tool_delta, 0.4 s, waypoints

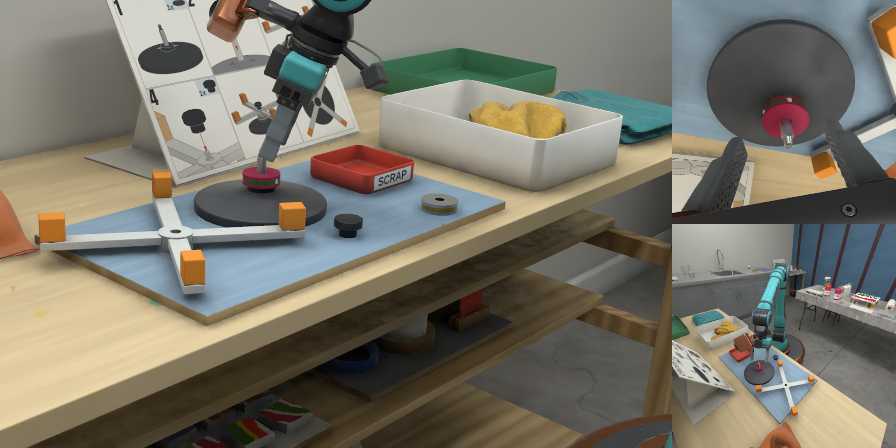R -58 365 1280, -34 94 4, -13 0 -99, 68. Camera 466, 2 34 94, 100 -5 0

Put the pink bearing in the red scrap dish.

R500502540500500500498
